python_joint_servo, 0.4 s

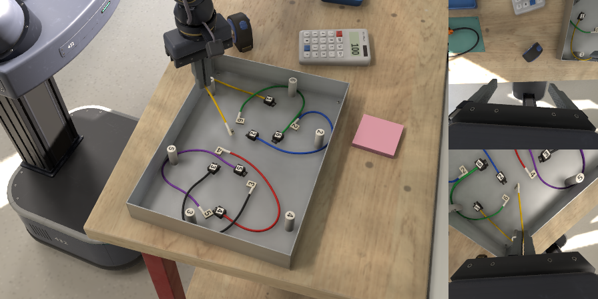R joints -34 49 -29 91 2 49 50, 503 -99 69, 0 -1 -100, -62 -79 1, 3. L joints -24 25 -6 102 -19 61 28, 432 124 174, 0 0 -100, 0 -100 0, 110. Torso joints 542. Camera 871 -722 784, -29 54 -79, 91 41 -5
right.servo_j([-0.590, 0.853, -0.501, 1.589, 0.031, 0.849, 0.870])
right.gripper.move(0.003)
left.servo_j([-0.417, 0.433, -0.111, 1.785, -0.329, 1.062, 0.495])
left.gripper.move(0.110)
torso.move(0.542)

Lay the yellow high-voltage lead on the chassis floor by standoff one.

right.servo_j([-0.531, 0.946, -0.474, 1.587, 0.050, 0.746, 0.848])
right.gripper.move(0.000)
left.servo_j([-0.417, 0.432, -0.111, 1.786, -0.329, 1.062, 0.495])
